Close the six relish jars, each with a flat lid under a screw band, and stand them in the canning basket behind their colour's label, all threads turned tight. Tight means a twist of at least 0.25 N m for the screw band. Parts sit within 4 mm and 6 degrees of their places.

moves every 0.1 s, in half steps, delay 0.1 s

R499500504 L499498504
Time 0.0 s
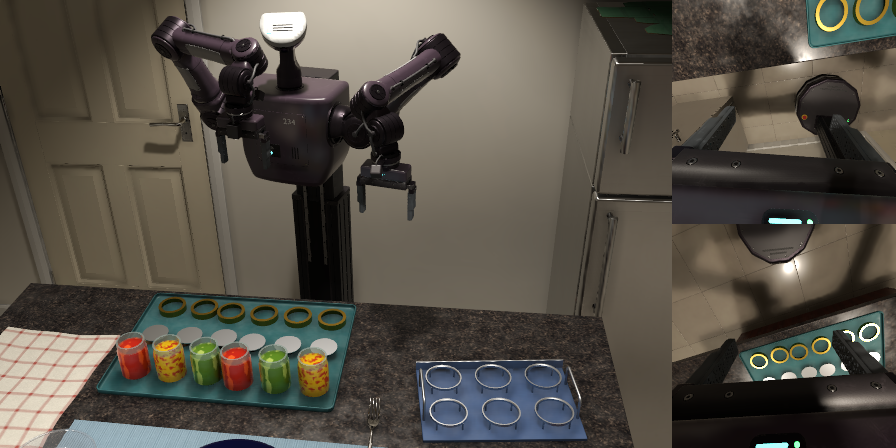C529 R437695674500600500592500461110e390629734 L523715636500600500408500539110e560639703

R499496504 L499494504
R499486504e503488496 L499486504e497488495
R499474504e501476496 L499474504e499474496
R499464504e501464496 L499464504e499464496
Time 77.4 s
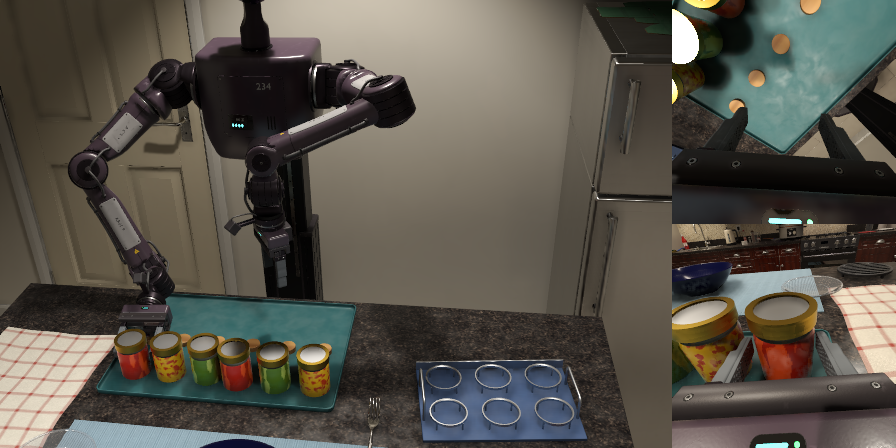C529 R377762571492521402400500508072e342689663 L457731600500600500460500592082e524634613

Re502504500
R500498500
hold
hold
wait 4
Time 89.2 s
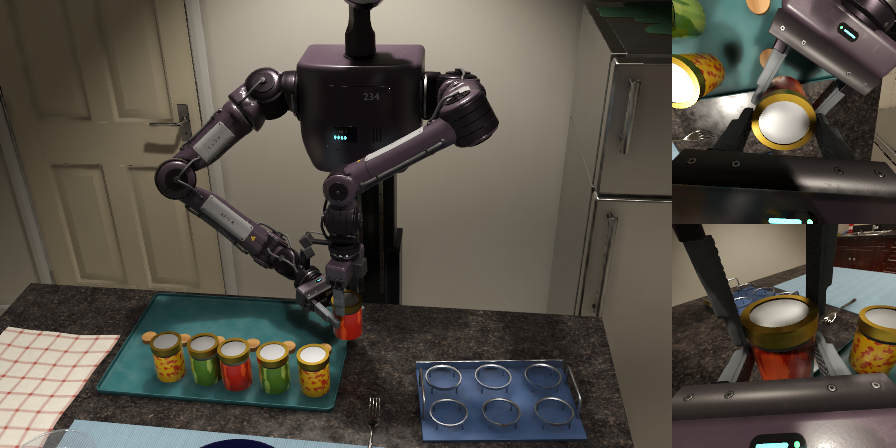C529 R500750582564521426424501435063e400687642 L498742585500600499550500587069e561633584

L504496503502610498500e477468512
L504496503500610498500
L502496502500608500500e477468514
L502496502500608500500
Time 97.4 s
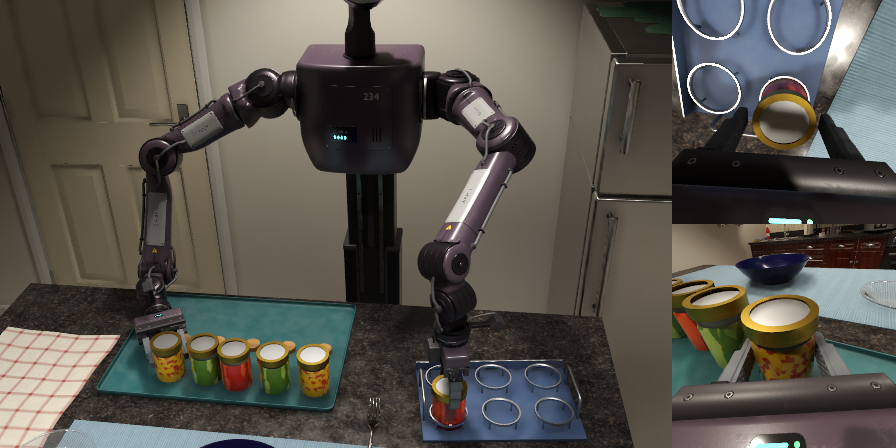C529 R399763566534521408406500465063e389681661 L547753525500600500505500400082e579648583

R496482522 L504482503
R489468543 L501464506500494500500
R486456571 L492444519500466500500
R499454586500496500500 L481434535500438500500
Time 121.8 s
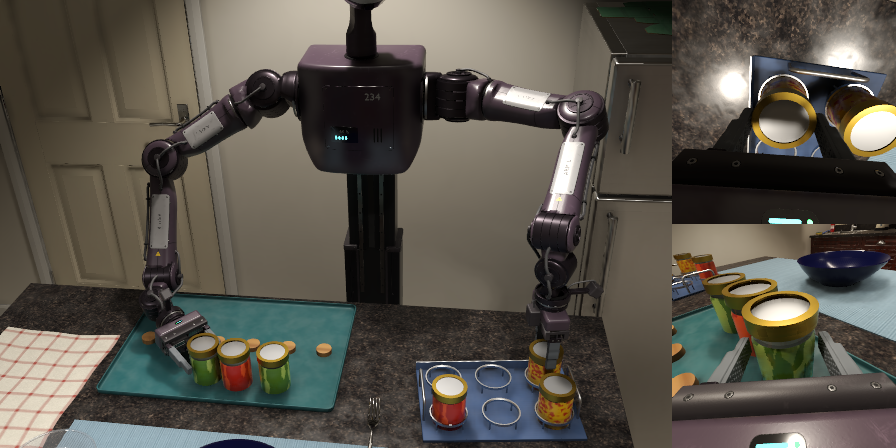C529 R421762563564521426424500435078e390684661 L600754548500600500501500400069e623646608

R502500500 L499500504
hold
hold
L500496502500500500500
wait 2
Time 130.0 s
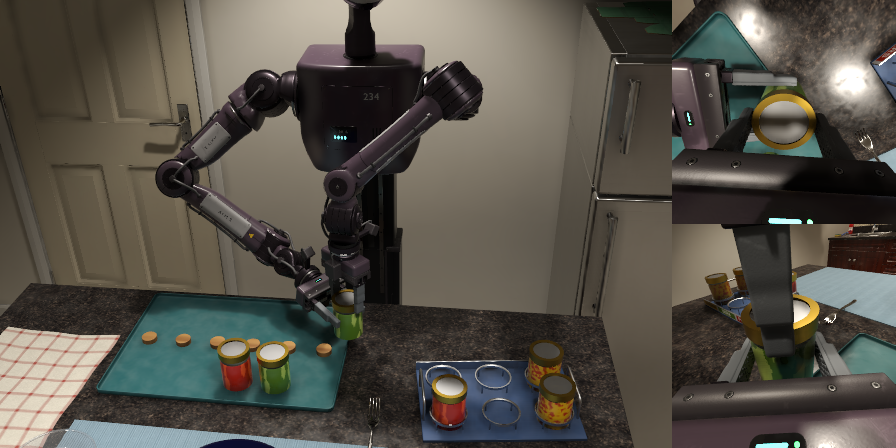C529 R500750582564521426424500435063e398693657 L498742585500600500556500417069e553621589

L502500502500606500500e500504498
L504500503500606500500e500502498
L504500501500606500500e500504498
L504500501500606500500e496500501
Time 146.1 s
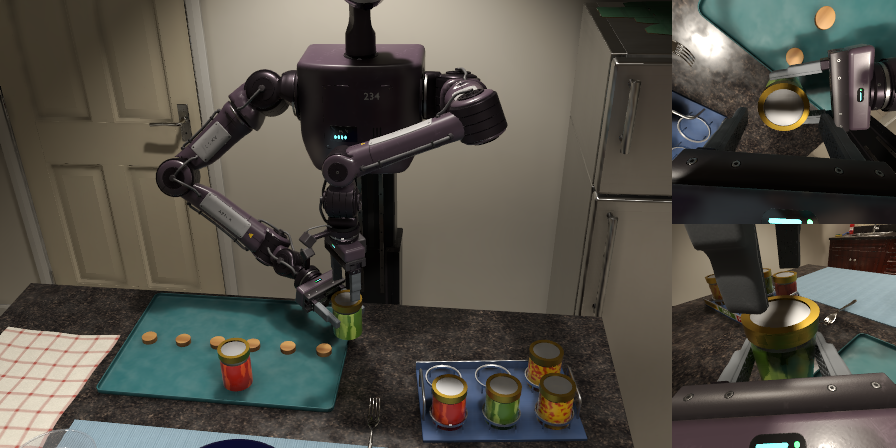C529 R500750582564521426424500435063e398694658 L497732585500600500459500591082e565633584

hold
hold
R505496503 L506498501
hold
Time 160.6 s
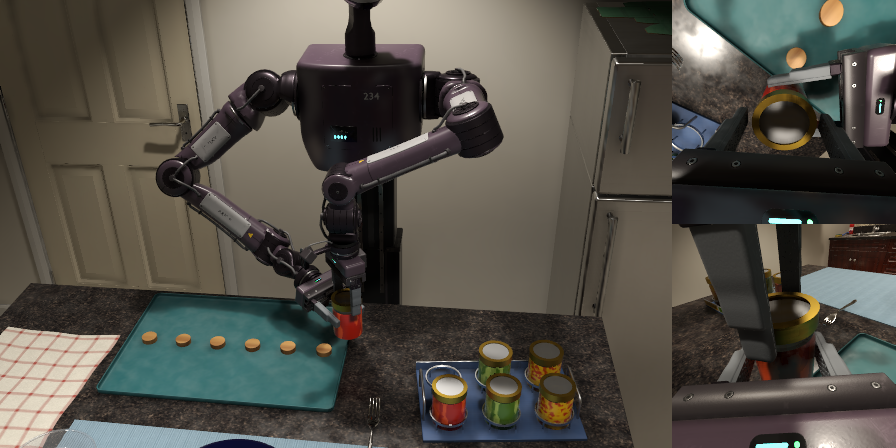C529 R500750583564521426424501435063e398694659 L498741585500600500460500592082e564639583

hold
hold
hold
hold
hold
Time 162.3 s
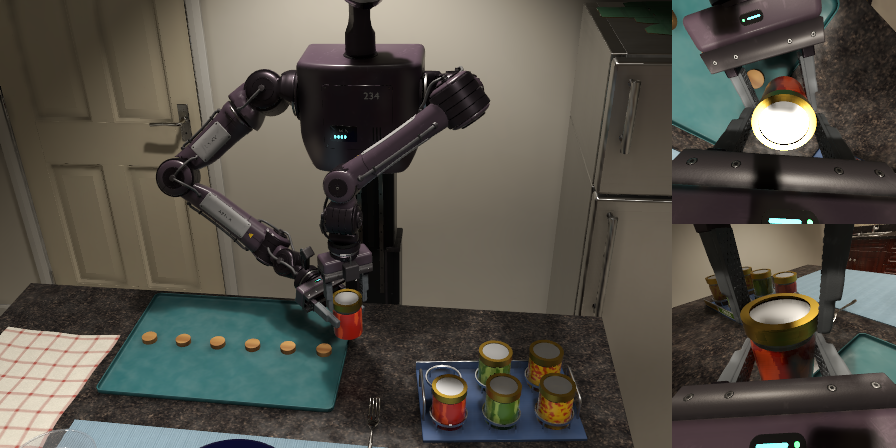C529 R500750582564521426424501435063e398694659 L497741584500600501599500515069e555624587

L504500503498606500500e484484509
L504500503498606500500e491494504
L504500501500606500500e496500501
L504500501500606500500e498502500
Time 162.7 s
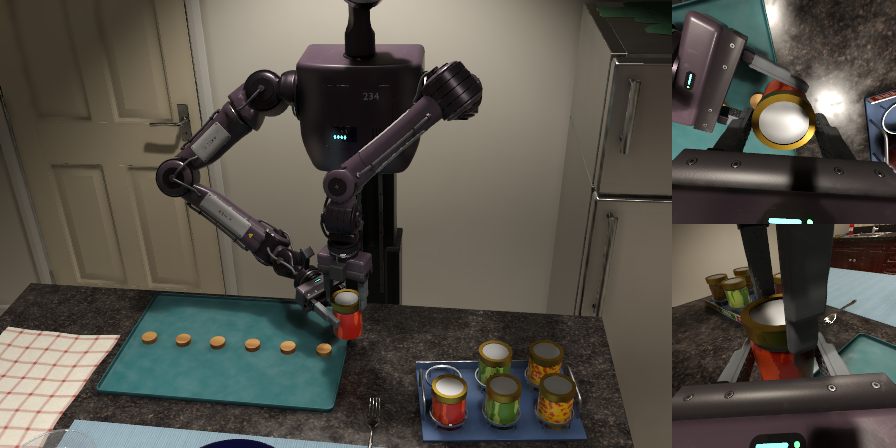C529 R500750583564521426424501435063e398694659 L497742585500600500579500439069e553621589

L504500501500606500500e500504498
L502500500500606500500e498504498
L502500502500606500500e500504498
L502500502500606500500e496500501
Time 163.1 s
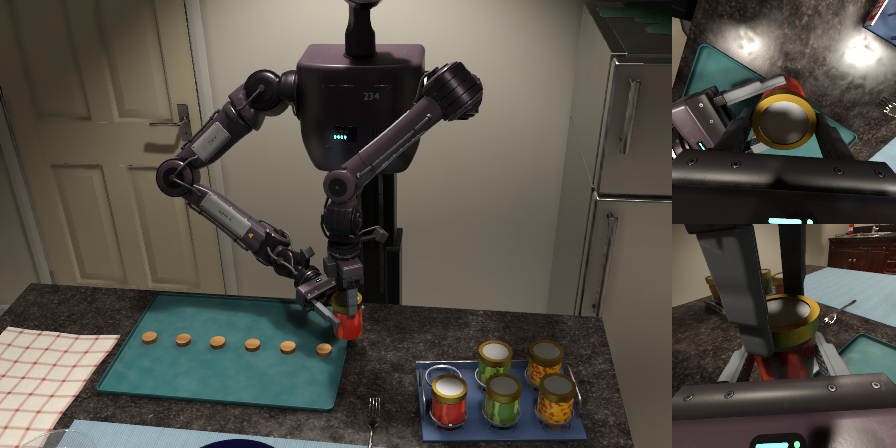C529 R500750582564521426424501435063e398694659 L497742584500600500510500401069e553621589

L504500503500606500500e498502500
L504500501500606502500e498498502
L504500501500606502500e500500500
L502500500498606500500e501508496
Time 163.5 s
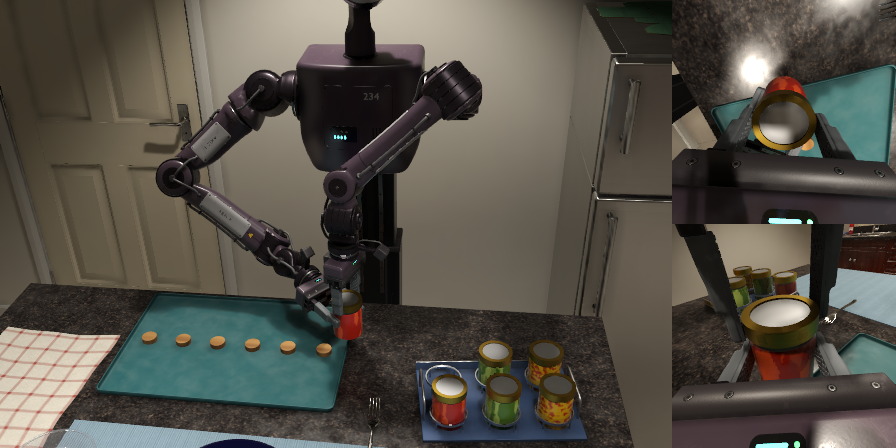C529 R500750582564521426424500435063e398694659 L498742585500600501435501424069e553621589

L502500502498604500500
L502500502500588502500
L502500502500570502500
L502498502500548502500
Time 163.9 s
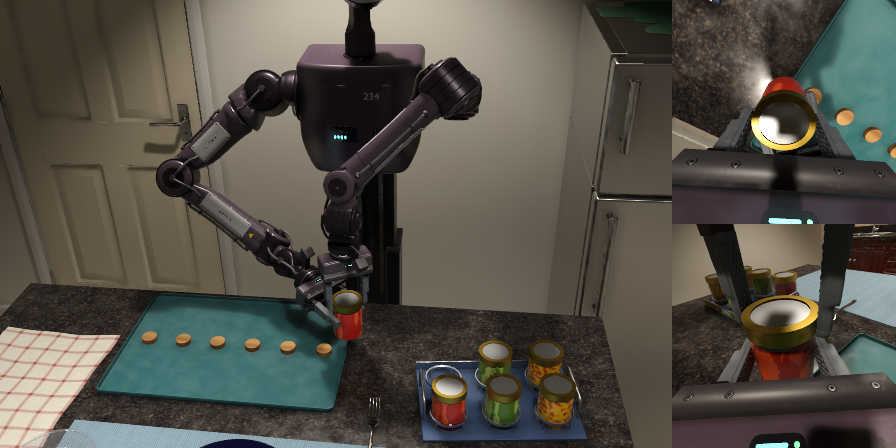C529 R499750582564521426424500435063e398694659 L497742585500600500402500481069e551619590

L504498501500528500510
L502500500500512500508
L502500500498504502500
hold
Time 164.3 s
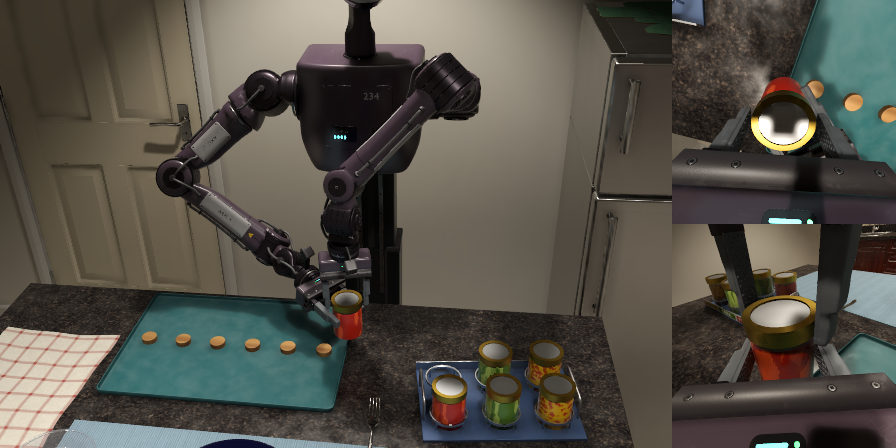C529 R500750582564521426424501435063e398694659 L497742584500600500400500494079e550618591

L504498503500494500500
L504498503500470500500
L502498502500442500500
L502498502500420500500
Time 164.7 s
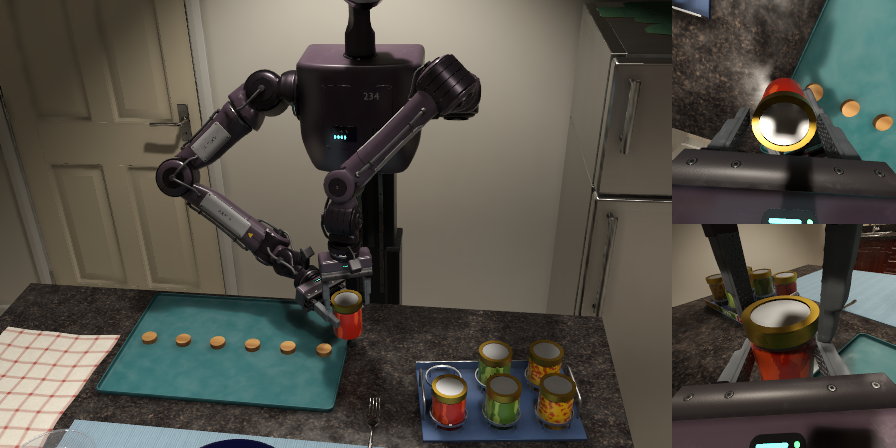C529 R500750583564521426424501435063e398694659 L497742584500600500404500472077e551619590

L504500503500408500500
L504500503500404500500
L502498502498402500500
L502498502498402500500
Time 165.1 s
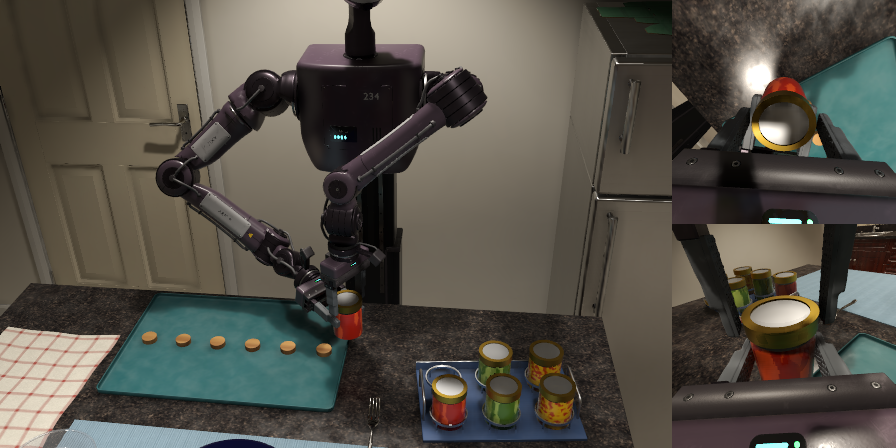C529 R500750582564521426424501435063e398694659 L498742584500600500447500415077e556626587

L502498502498402500500
L502500502500402500500
L504500503500408502500
L504498503500444500500
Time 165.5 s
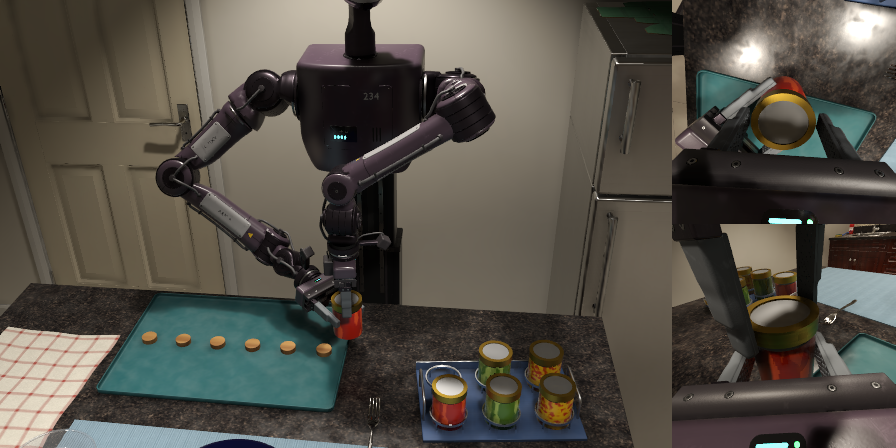C529 R499750583564521426424501435063e398694659 L497742584500600500517500401077e561633584

L504498503500482500500
hold
hold
L502498502498458500500
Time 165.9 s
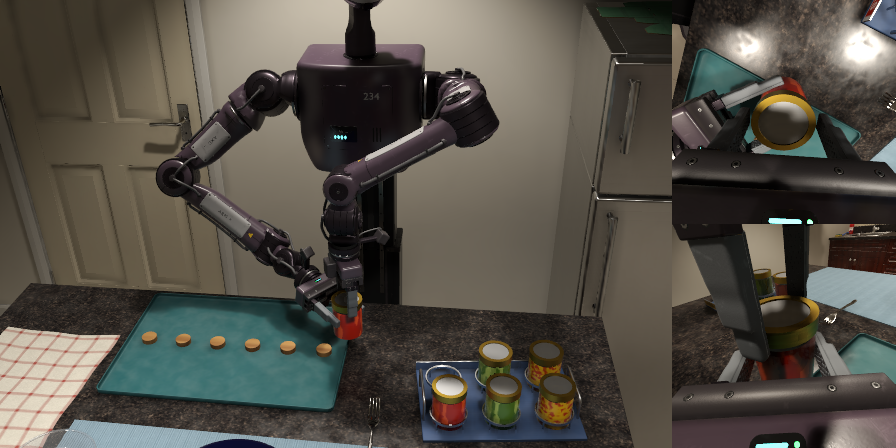C529 R500750583564521426424501435063e398694659 L498742584500600500525500403077e561634584

L502498502498416500500e507522495
L504500503500404500500
L502500500500402500500
L502500502500402500500
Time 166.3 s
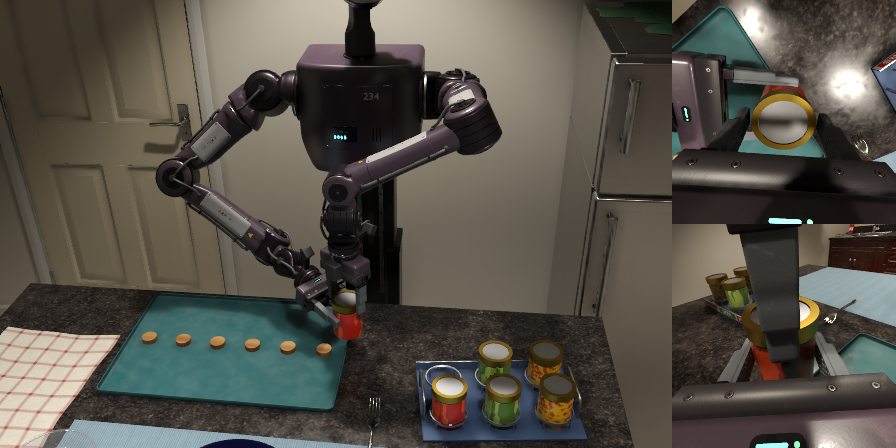C529 R500750583564521426424501435063e398694659 L497742584500600500581500441077e563639583

L504498503500402500500e509520498
L504498503500402500500
L501498504498408500500
L502500502498430500500e498506500
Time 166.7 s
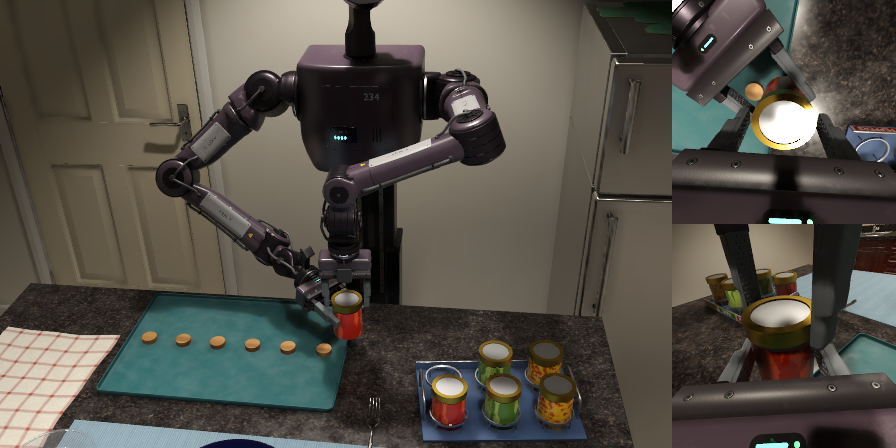C529 R500750583564521426424501435063e398694659 L498742584500600500600500502077e565643582

L502500502500456500500e494488501
L504498503500478500500
hold
hold
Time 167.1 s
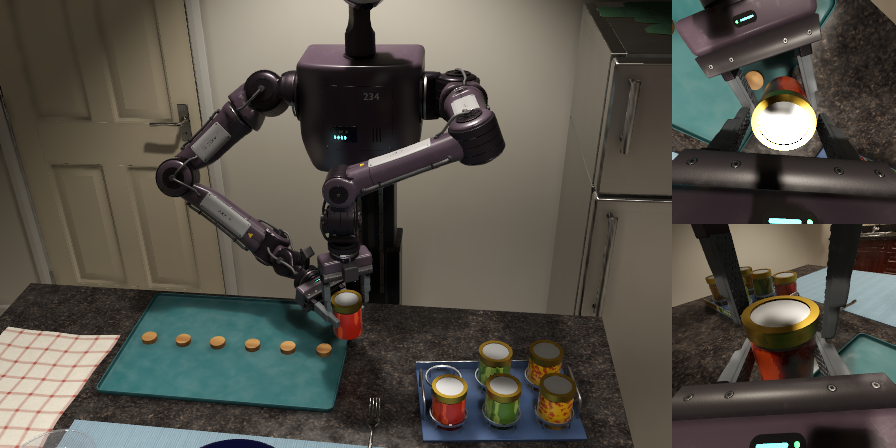C529 R500750583564521426424501435063e398694659 L498742585500600500595500531077e565643582

L502498502500500500479
hold
hold
hold
hold
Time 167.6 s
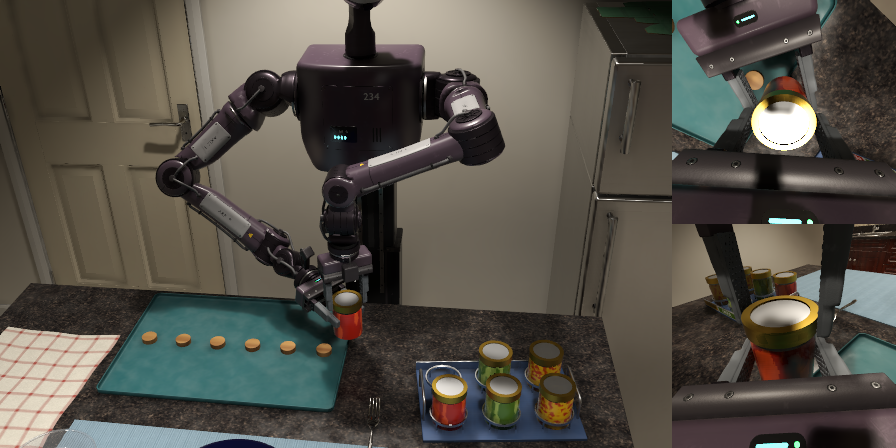C529 R500750583564521426424501435063e398694659 L497742585500600500595500532069e565643582

hold
L504500501500506500500
L504500501500530500500
L504500501500556500500
L502500502500576500500
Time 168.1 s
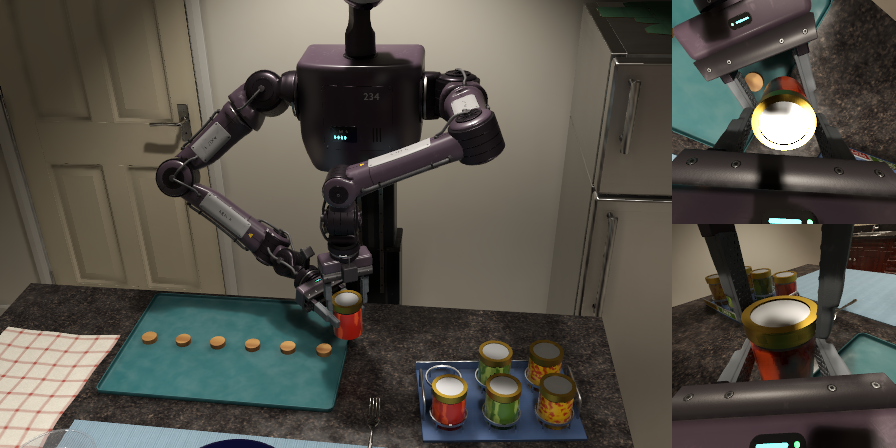C529 R500750582564521426424501435063e398694659 L498742584500600500599500516069e564641583

L502500502500588500500e487472504
L502500502500594500500
L502498502500594500500
L504500503500594500500
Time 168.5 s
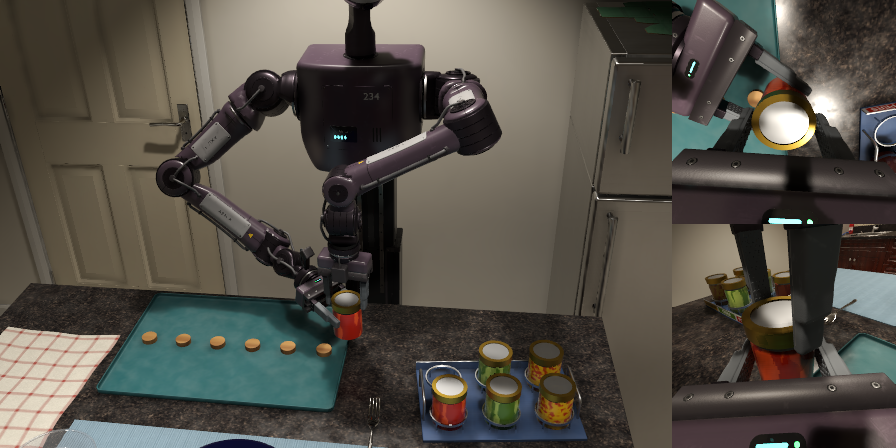C529 R499750582564521426424501435063e398694659 L497742584500600500587500451069e562636584

L504500503500594500500
L504500501500594500500e482470509
L502500500500594500500
L502500502500596500500
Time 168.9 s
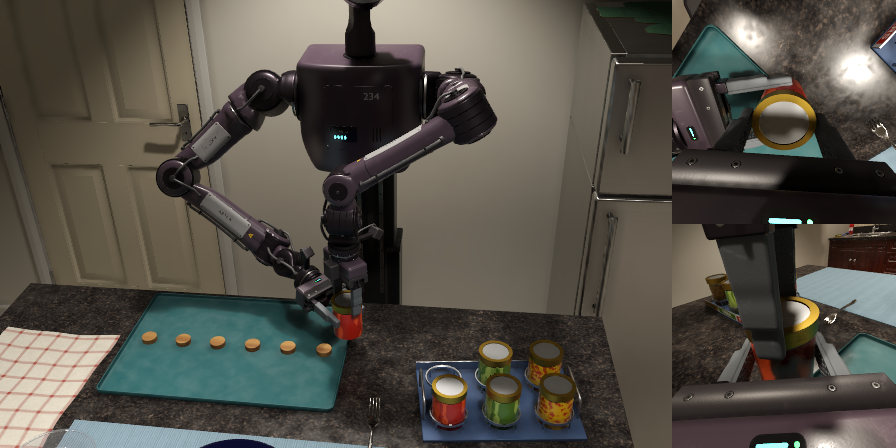C529 R499750582563521425424501436063e398694659 L498742584500600500534500406069e558629585

L503500505500596502500
L504498503500584502500
L502498502500566500500
R504498503498492502500 L502498502500548500500
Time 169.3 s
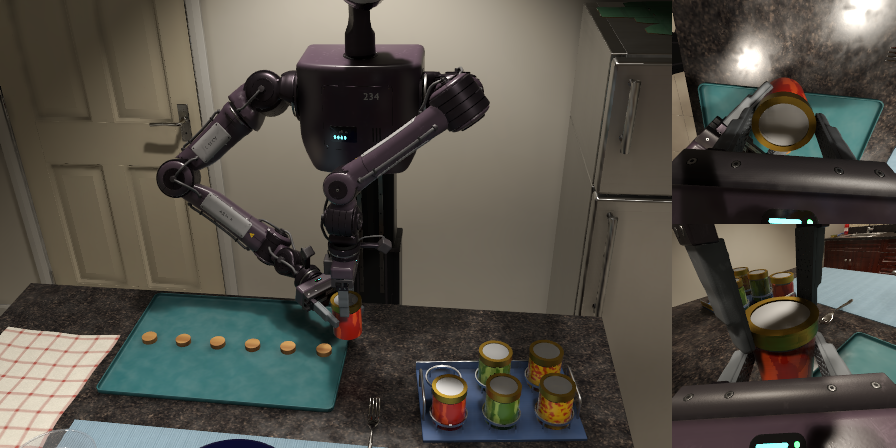C529 R499750583562521425423501436063e398695659 L498742585500600500473500404070e555625587

L502500500500528500500
R505498505500494500500 L504500503500516500500
hold
hold
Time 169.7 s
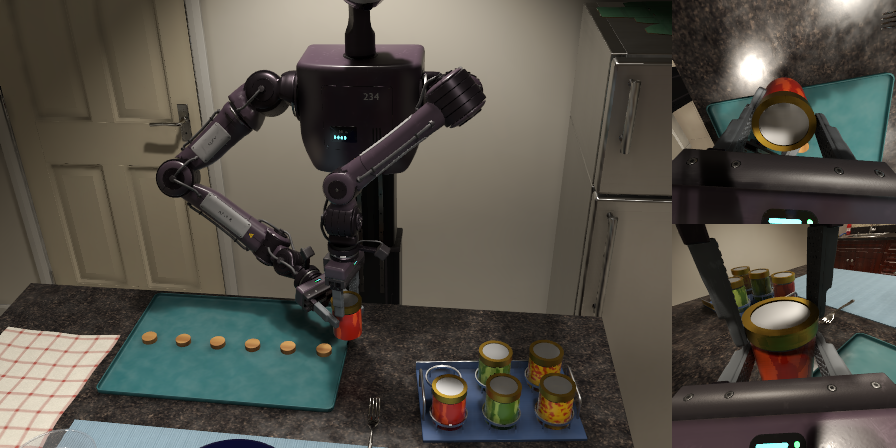C529 R499750582563521425423500436063e398694659 L498743584500600500457500410069e555624587

L502498502
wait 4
L500498500
R504498503500494500500
hold
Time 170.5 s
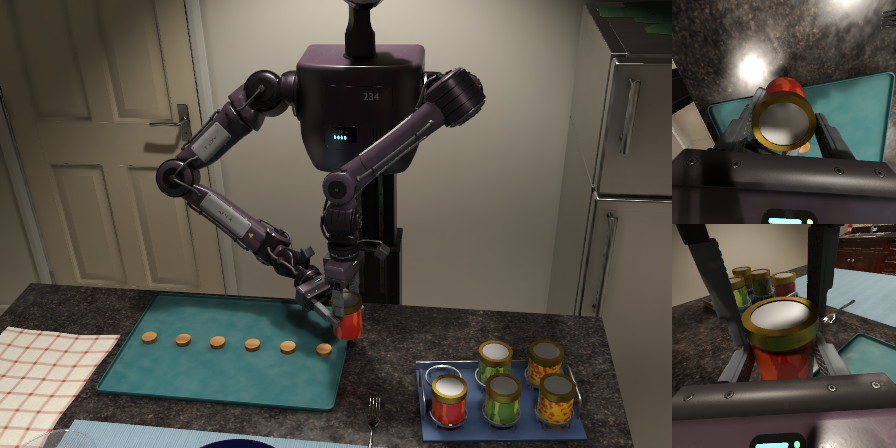C529 R499750582563521425424500435063e398694659 L497742584501600500457500410069e554624587

L502500502
R505498505500498500521
L502498502
hold
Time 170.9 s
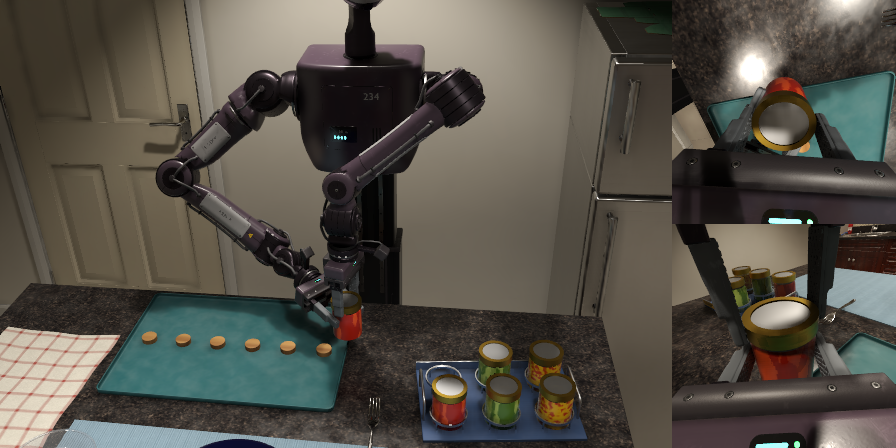C529 R499750583563521425423501436063e398694659 L497743584501600500456500410069e554624587

hold
R500502502500498502500
hold
R496500507 L512488492
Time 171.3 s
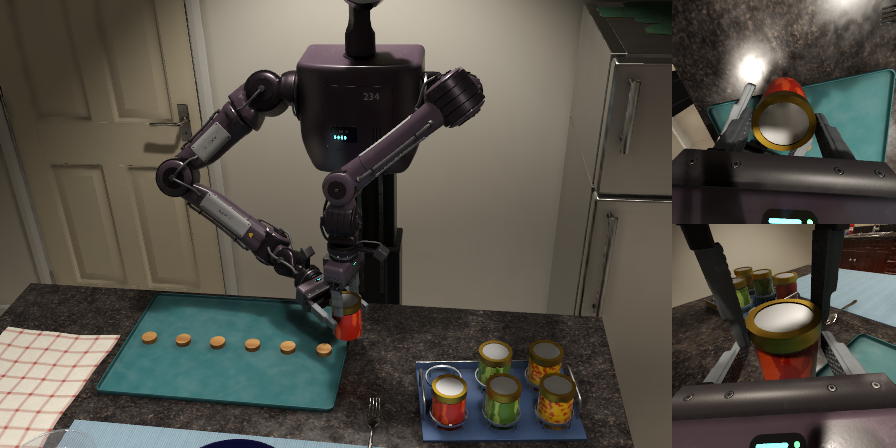C529 R500750583564521426424500435084e398694659 L497743584500600500455500411069e554624587

R489498516 L527476477e522478504
R475494526 L551466457e555482499
R459488531 L580458438e589498495
R452482527 L599462432e607510497
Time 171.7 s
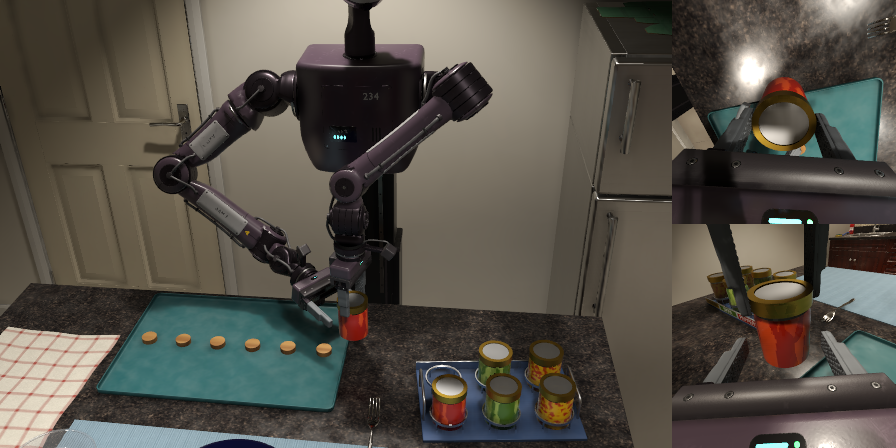C529 R495749586564521426424500435084e394690663 L505738577500600500455500411069e566621587

R449474518 L609474432e612530500
R447470512 L611488434e601534506
R444470507 L611498434e587536511
R446468506 L602504441e571530514
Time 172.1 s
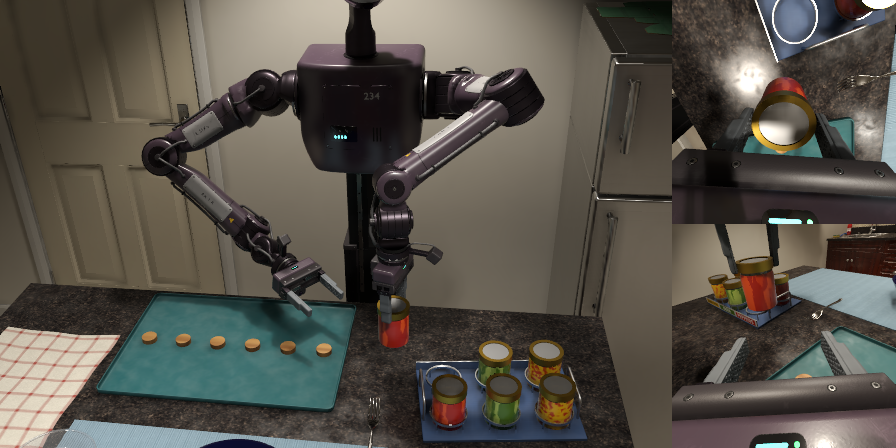C529 R483744590564521426424500435084e387679669 L528734561500600500455500411069e590628589

R450470504 L589510451e555532513
R460476504 L568510465e535524509
R473482503 L544506476
R483490503 L523502488
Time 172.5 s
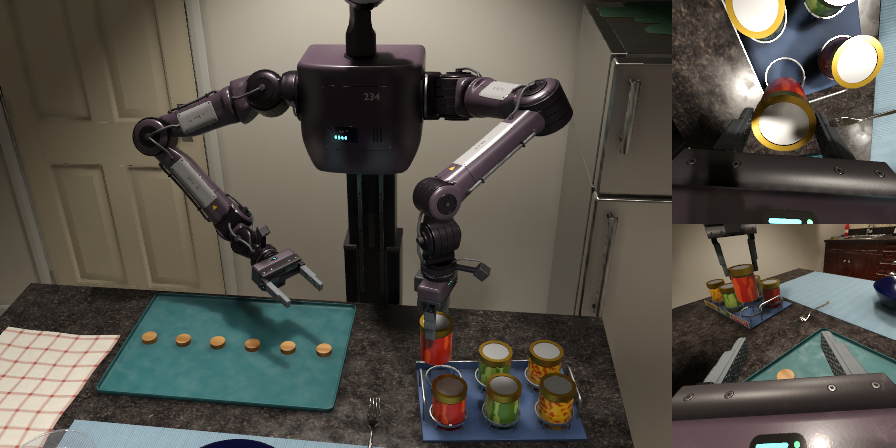C529 R473738590564521426424500435084e384670674 L546736551500600500455500411069e599632592

R493496503 L509498498
hold
L500496502
R502498502
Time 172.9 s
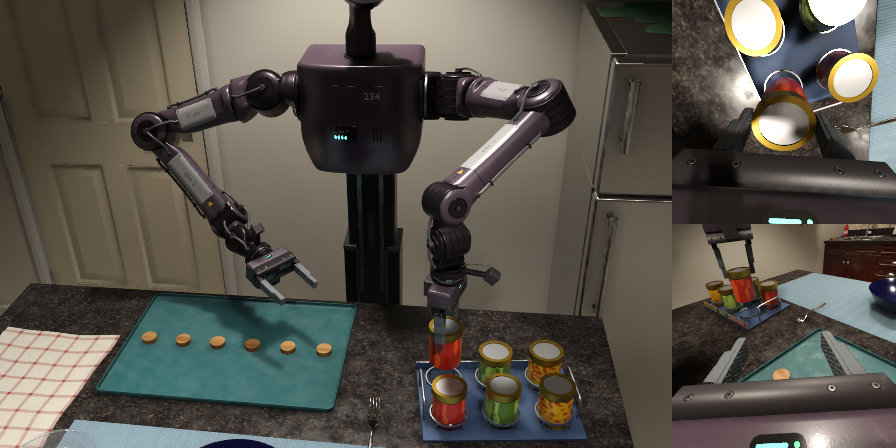C529 R471738590564521426424500435084e383670674 L548737550500600500455500411069e599633592

L501508504
L501528504
L501542504
L501548504
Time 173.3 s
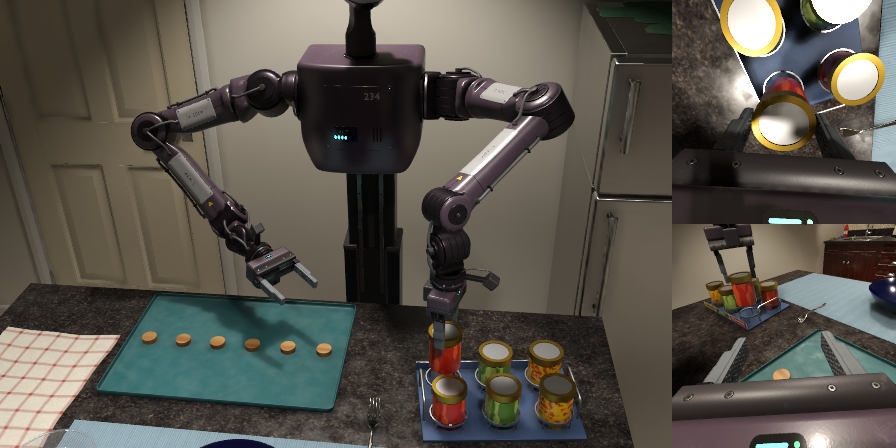C529 R472737590564521426424500435084e383670674 L548743550500600500455500411069e598636590

L500546502
L501540504
L502530502
L502520502
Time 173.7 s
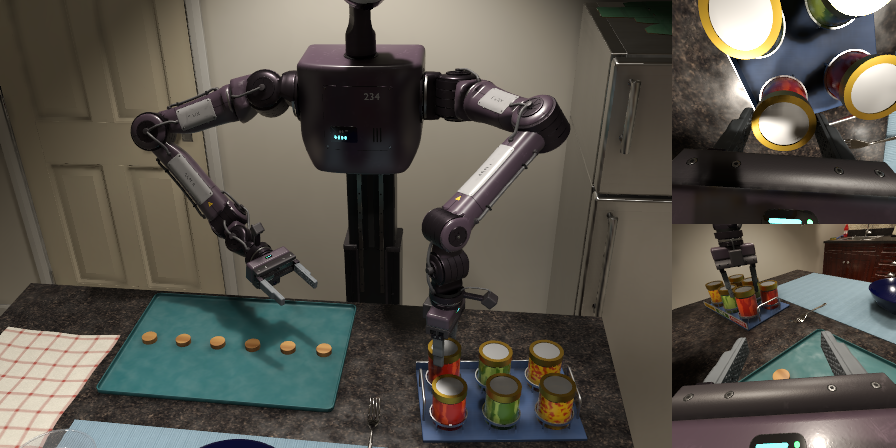C529 R471737590564521426424500435084e383670674 L548753550500600500455500411069e596641589

L500510502
hold
hold
hold
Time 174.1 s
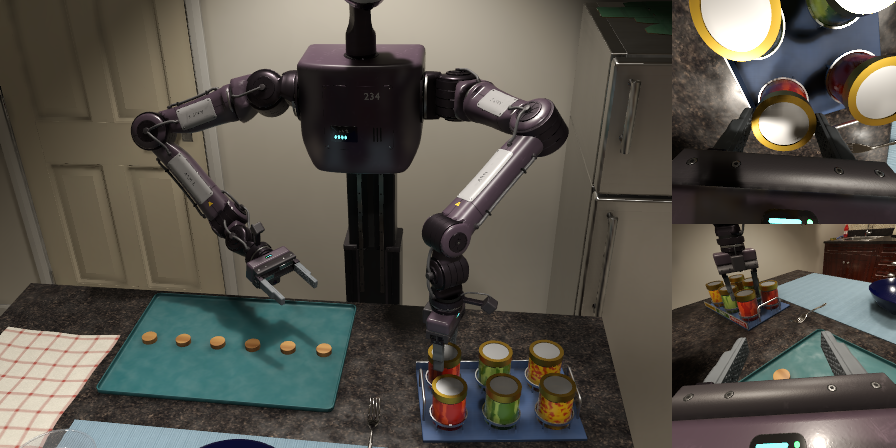C529 R472737590564521426424500435084e383670674 L548754550500600499455500411069e596642588

L502496502
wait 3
L500498502500500500513
hold
hold
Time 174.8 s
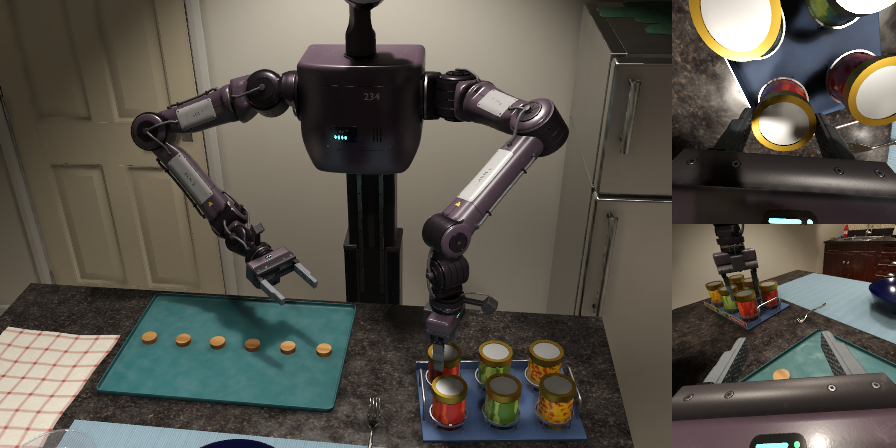C529 R472737590564521426424500435084e383670674 L548754550500600500455500411069e596642588

hold
hold
hold
L502492502
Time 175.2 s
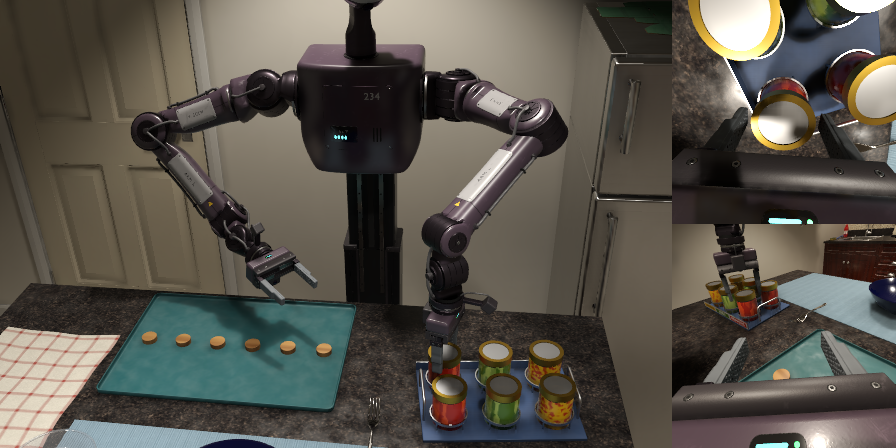C529 R471737590564521426424500435084e383670674 L547754550500600500455500411082e596642588

L501470506
L497444514
L487418524
L477406534
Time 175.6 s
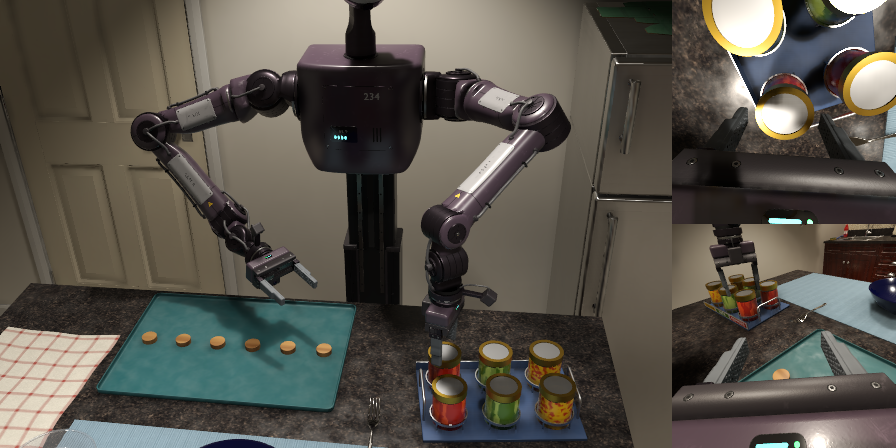C529 R472737590564521426424500435084e383670674 L547745552500600500455500411082e599636591

L471414541
L473432544
L479452535
L487470522
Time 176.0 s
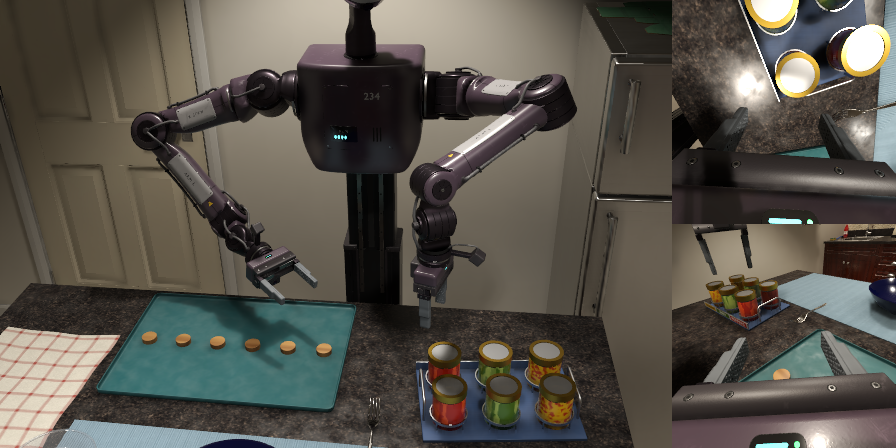C529 R471737591564521426424500435084e383670674 L541730559500600499455499411082e600630593

L496486509
hold
hold
L502500502
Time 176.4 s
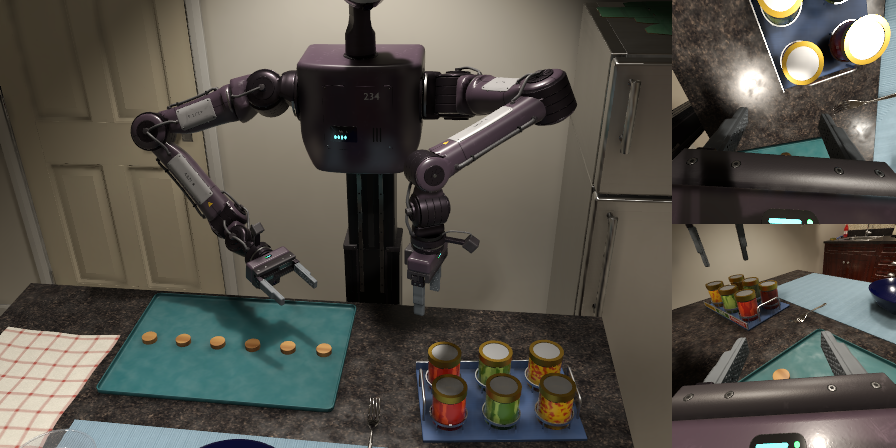C529 R471738590564521426424500435084e383670674 L539726562500600500455500411082e600628593

hold
hold
R501498504
hold
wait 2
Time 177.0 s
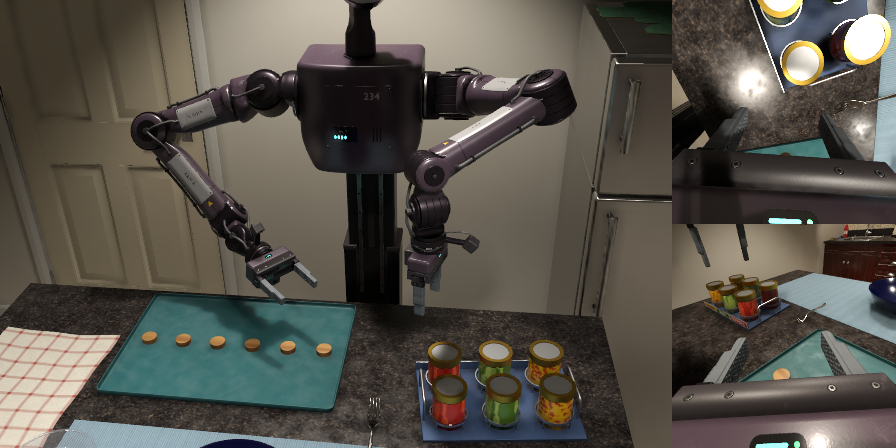C529 R471737591564521426424500435084e383670674 L539726562500600500455500411082e600628593

hold
hold
hold
hold
